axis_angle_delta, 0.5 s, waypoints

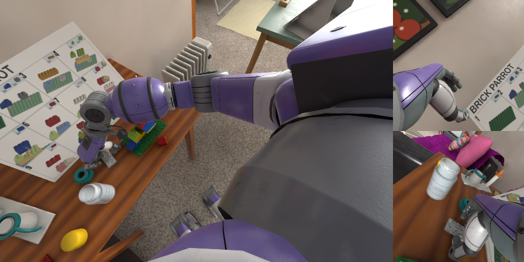R 420 121 14, 0 0 -100, -8 100 0, 26, tips 16 18 106, 16 75 107, 6 44 74, -10 40 66. L 559 302 326, 55 12 -82, -83 7 -55, 50, tips 15 -14 124, 24 -79 125, 7 -79 125, -10 -40 66. Base. Head -40 66. Camera 121 -38 538, 31 -26 -91, -64 -77 0

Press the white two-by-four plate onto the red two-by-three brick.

right position: 0.0 0.1 -1.9; rotation: 0.45 0.05 -0.89 0.4; gripper: 2.6; thumb: 0.0 0.0 0.0; index: 0.0 0.0 0.0; middle: -0.1 0.0 0.0; ring: 0.0 0.0 0.0
left position: 0.0 0.0 0.0; gripper: 5.0; thumb: 0.0 0.0 0.0; index: 0.0 0.0 0.0; ring: 0.0 0.0 -0.1
base: 0.0 0.0 0.0
